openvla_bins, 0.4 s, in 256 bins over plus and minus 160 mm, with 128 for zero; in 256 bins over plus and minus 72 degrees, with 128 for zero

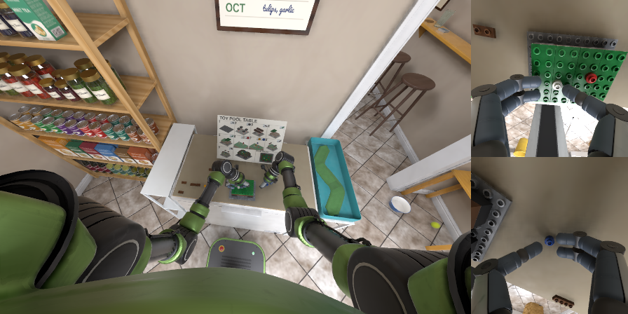R 200 171 987, 0 54 84, 79 -51 33, 19, tips 0 -18 130, 12 17 131, -12 17 131. L 7 177 926, 0 54 84, 99 9 -6, 29, tips 0 27 132, 12 -20 130, -12 -20 130. Base. Camera 946, 0 -54 -84

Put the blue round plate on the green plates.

128 130 132 128 128 128 17 128 132 128 128 124 128 128 123 128 128 119 112 128 128 128 49 128 122 126 128 128 128 128 128 128 128 128 128
